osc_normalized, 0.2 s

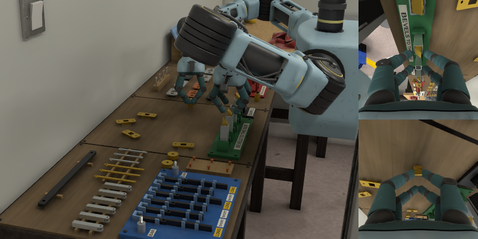R 432 -179 40, -7 21 -97, -96 -30 1, 8, tips 18 -12 130, 19 12 131, -19 5 128, -19 -6 128. L 280 -1 104, -2 -33 -94, 100 -2 -1, 20, tips 19 18 131, 19 -18 131, -19 -18 131, -19 17 131. Base. Camera 90 1297 573, 23 -90 -37, -97 -26 2

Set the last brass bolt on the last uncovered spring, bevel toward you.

[-0.160, 0.120, 0.112, 0.001, -0.002, 0.302, 1.00, 0.000, 0.000, 0.000, 0.000, 0.000, 0.000, 0.000, 0.000, 0.000, 0.000, 0.000, 0.000, 0.040, 0.014, 0.105, 0.022, -0.004, 0.076, 0.62, 0.000, 0.000, 0.000, 0.000, 0.000, 0.000, 0.000, 0.000, 0.000, 0.000, 0.000, 0.000, 0.000, 0.000, 0.000]
